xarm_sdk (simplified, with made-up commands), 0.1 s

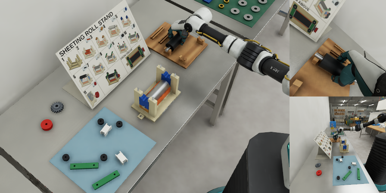R 443 -731 36, -1 0 -100, 87 -50 0, 40, tips 15 19 124, 25 74 125, 6 74 125, -10 41 57, -22 41 52. Base. Camera 435 455 1233, 8 -57 -82, -99 -14 0
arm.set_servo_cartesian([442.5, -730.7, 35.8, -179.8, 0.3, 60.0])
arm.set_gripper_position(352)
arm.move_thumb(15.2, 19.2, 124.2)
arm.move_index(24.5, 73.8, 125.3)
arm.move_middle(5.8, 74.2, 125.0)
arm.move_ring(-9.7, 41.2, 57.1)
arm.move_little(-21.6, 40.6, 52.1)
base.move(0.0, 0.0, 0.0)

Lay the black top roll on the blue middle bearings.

arm.set_servo_cartesian([443.0, -730.5, 38.8, -179.9, 0.3, 60.0])
arm.set_gripper_position(223)
arm.move_thumb(19.3, 60.6, 108.1)
arm.move_index(21.8, 50.1, 118.3)
arm.move_middle(5.5, 53.5, 117.6)
arm.move_ring(-10.6, 42.6, 55.7)
arm.move_little(-21.5, 41.2, 50.7)
base.move(0.0, -0.1, 0.0)
